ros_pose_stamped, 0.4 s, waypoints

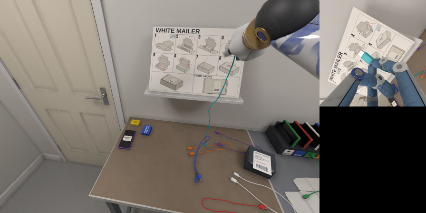R 539 -1 592, 90 -9 -42, -42 4 -91, 12, tips 0 28 99, 5 4 143, -7 3 144. Base. Camera 26 166 721, 79 13 -60, 17 -99 0
pose: {position: {x: 0.5387, y: -0.0005, z: 0.5921}, orientation: {x: -0.566, y: 0.625, z: -0.397, w: 0.361}}
gripper: {position: 0.0122}
thumb: {thumb_x: 0.0000, thumb_y: 0.0279, thumb_z: 0.0986}
index: {index_x: 0.0053, index_y: 0.0037, index_z: 0.1435}
middle: {middle_x: -0.0072, middle_y: 0.0030, middle_z: 0.1439}
base: {forward: 0.0000, left: 0.0000, turn_left: 0.000}

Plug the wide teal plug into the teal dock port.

pose: {position: {x: 0.5373, y: 0.0079, z: 0.5924}, orientation: {x: -0.566, y: 0.626, z: -0.397, w: 0.361}}
gripper: {position: 0.0000}
thumb: {thumb_x: 0.0000, thumb_y: 0.0278, thumb_z: 0.0986}
index: {index_x: -0.0003, index_y: 0.0020, index_z: 0.1402}
middle: {middle_x: -0.0030, middle_y: 0.0035, middle_z: 0.1421}
base: {forward: 0.0001, left: 0.0000, turn_left: 0.000}
